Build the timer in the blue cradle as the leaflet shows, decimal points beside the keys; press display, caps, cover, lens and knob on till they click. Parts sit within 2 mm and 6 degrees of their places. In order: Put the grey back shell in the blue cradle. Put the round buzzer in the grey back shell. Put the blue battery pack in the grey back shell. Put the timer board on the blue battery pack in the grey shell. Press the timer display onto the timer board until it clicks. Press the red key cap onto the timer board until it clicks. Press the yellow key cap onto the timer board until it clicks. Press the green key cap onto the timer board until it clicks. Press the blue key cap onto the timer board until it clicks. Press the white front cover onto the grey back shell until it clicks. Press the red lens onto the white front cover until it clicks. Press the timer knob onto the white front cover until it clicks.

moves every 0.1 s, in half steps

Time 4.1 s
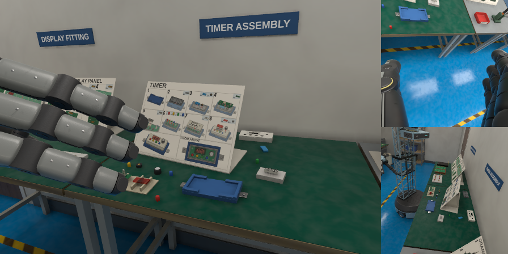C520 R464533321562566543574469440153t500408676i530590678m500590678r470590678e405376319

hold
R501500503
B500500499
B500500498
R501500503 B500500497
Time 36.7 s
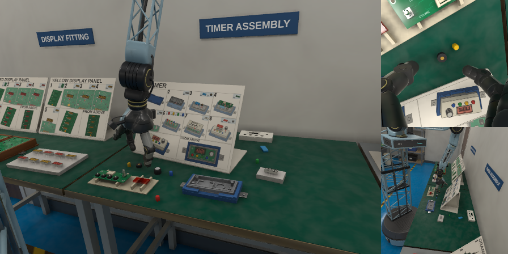C520 R447598459487598515439480577075t500442676i530622659m500540671r470622659e480417466

R488514509t500509500m500490487e496520502
R497506501502500501500t500509498m500491492e500510500
Rt500510492m500490496e503500499
Rt500511487m500494499
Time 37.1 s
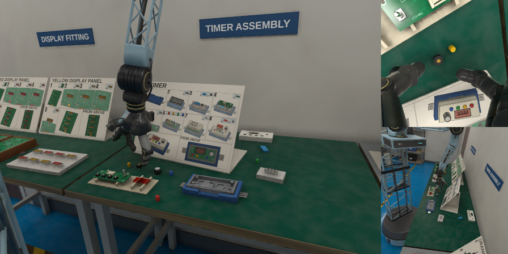C520 R446599460487598516439479577050t500455672i530622659m500528660r470622659e480419466

Rt500511484m500495500
Rt500510489m500495500
Rt500509494m500495500
Rt500507499
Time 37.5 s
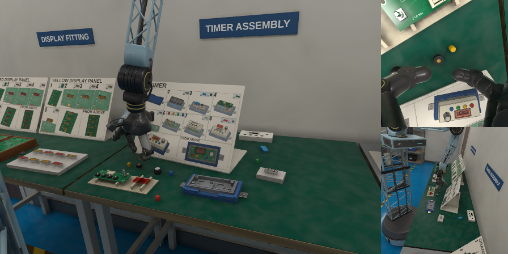C520 R446599460487598516439479577032t500468657i530622659m500523660r470622659e480419466

Rt500506500
Rt500505501
R501504498t500501500
R500518496t500502500i500501499m500497499r500501499
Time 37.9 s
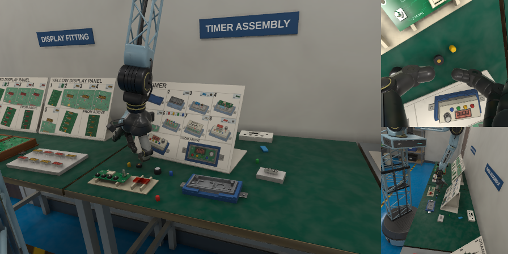C520 R447600460487598516439479577026t500472658i530622659m500522660r470622659e480420466

R500532496i500503497m500499500r500503497
R499534497t500501500i500503497r500503497
R499528497t500502499i500501499m500498499r500501499
R501524498t500503500i500505496m500501500r500505496
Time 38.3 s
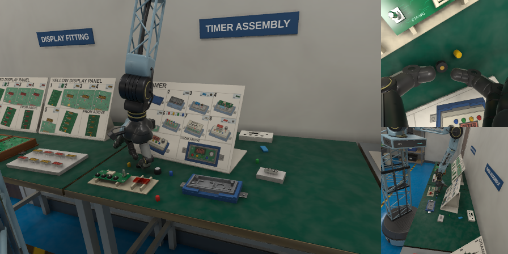C520 R446607459487598516439479577023t500474658i530621661m500520659r470621661e480426466

R499520497
R498510499i500503497r500503497
Ri500501499r500501499
R500500500
Rt500504500m500496500
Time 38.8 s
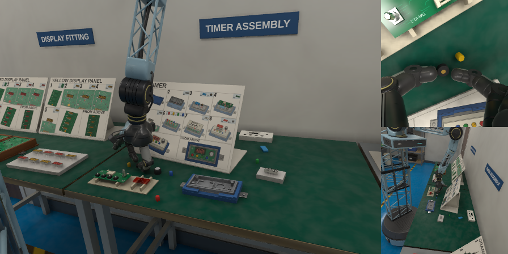C520 R446609459487598516439479577022t500476658i530625657m500521660r470625657e480429466

Rt500505500
Rt500505500m500495500
Rt500504500m500495500
Rt500504500m500495500
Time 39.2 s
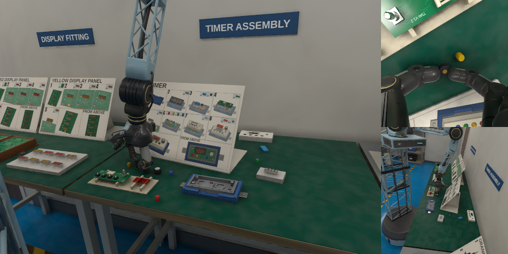C520 R446609459487598516439479577012t500481658i530625657m500516660r470625657e480429466

Rt500504500
Rt500499499m500499500
Rt500500498i500495504m500499499r500495504
Rt500501499i500493506m500497499r500493506
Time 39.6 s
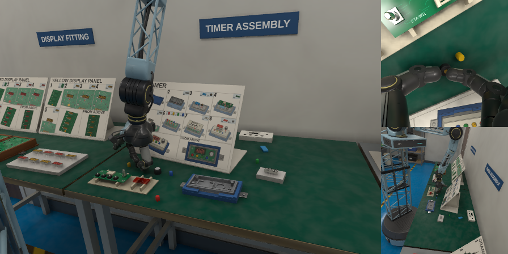C520 R446609459487598516439479577007t500482658i530624658m500513659r470624658e480429466

Ri500493506r500493506
Ri500492506r500492506
Rt500502500i500506495m500502501r500506495
Rt500501500i500507495m500500501r500507494
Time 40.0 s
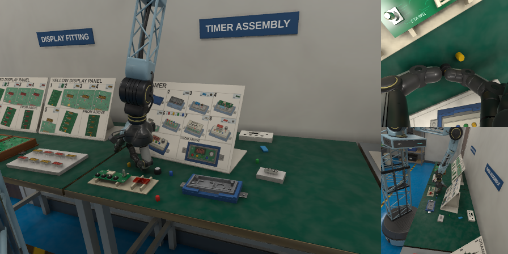C520 R446609459487598516439479577004t500484657i530617663m500510659r470617663e480429466

Rt500502500i500508494m500502501r500508494
hold
Rt500497501m500506501
Rt500493501m500510501
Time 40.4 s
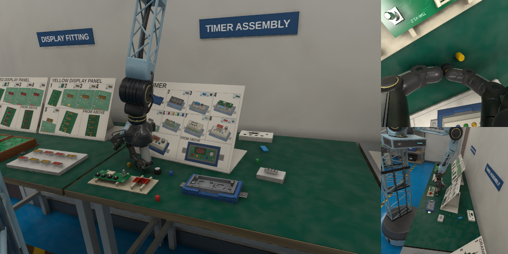C520 R446609459487598516439479577005t500485657i530624657m500513660r470624658e480429466

Rt500491501m500513501
Rt500494500m500507500
Rm500502500
Rm500499500
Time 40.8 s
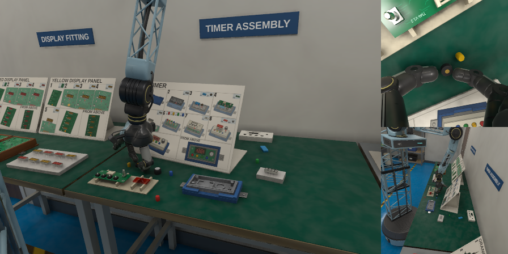C520 R446609459487598516439479577023t500477658i530625657m500523660r470624658e480429466

R500490500t500499500m500498500
R500468500m500499500
R500452500
R500452500
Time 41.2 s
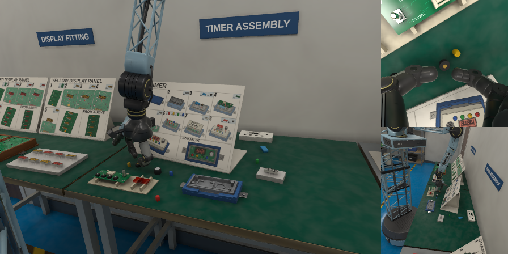C520 R446603459487598516439479577022t500476658i530625657m500522660r470624658e480423466

R500468500
R500486500
hold
hold
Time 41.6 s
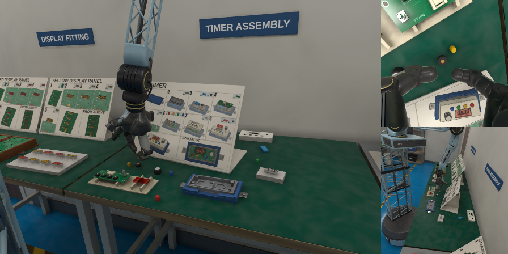C520 R446599459487598516439479577022t500476658i530625657m500522660r470624658e480419466

R498516503
R496532507
R495536504
R496530502
